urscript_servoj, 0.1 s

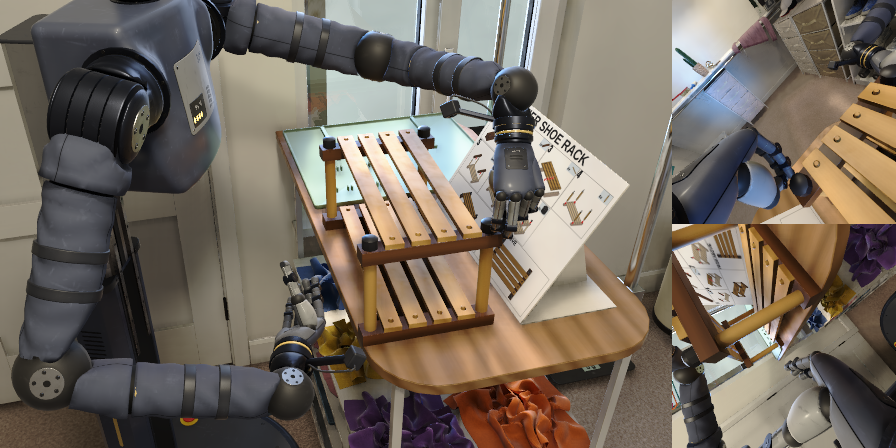R joints -14 32 -14 99 119 -79 55, 290 -99 129, -30 77 56, 24 63 -74, 96, tips 15 -12 123, 21 106 124, 4 106 125, -13 107 122, -28 104 102. L joints 73 13 -70 62 94 -68 -45, 609 -27 200, 0 0 -100, -7 100 0, 0, tips 11 -48 119, 22 -47 120, 6 -57 123, -10 -43 56, -22 -42 51. Torso joints 816. Base. Camera 461 -967 806, -11 83 -55, 99 12 -1
servoj([-0.2421, 0.5503, -0.2392, 1.7275, 2.0850, -1.3773, 0.9595]) # right
rq_move(0) # right
set_thumb([0.015, -0.012, 0.123]) # right
set_index([0.021, 0.106, 0.124]) # right
set_middle([0.004, 0.106, 0.125]) # right
set_ring([-0.013, 0.107, 0.122]) # right
set_little([-0.028, 0.104, 0.102]) # right
servoj([1.2818, 0.2349, -1.2236, 1.0854, 1.6335, -1.1940, -0.7822]) # left
rq_move(255) # left
set_thumb([0.011, -0.048, 0.119]) # left
set_index([0.022, -0.047, 0.120]) # left
set_middle([0.006, -0.057, 0.123]) # left
set_ring([-0.010, -0.043, 0.056]) # left
set_little([-0.022, -0.042, 0.051]) # left
set_torso([0.816])
set_base([0.000, 0.000, 0.0000])

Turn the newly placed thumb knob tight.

servoj([1.2818, 0.2361, -1.2237, 1.0869, 1.6328, -1.1946, -0.7809]) # left
set_thumb([0.015, -0.040, 0.125]) # left
set_index([0.024, -0.060, 0.125]) # left
set_middle([0.007, -0.056, 0.125]) # left
set_ring([-0.010, -0.040, 0.066]) # left
set_little([-0.021, -0.039, 0.060]) # left
set_base([0.000, 0.000, 0.0003])
